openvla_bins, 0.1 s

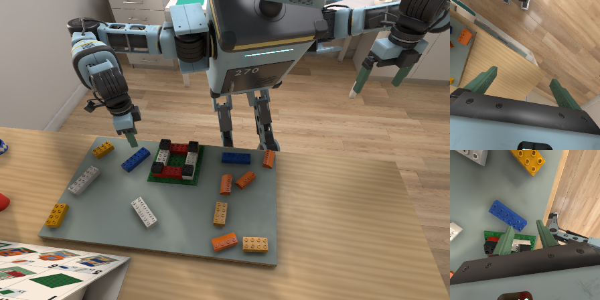R -297 -41 799, 1 63 78, -26 -75 61, 47. L 414 -178 665, 0 63 77, 97 -19 15, 110. Base. Camera 683, 0 -63 -77

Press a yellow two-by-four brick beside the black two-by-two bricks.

115 129 129 128 118 118 110 128 128 128 128 128 128 255 128 128 128
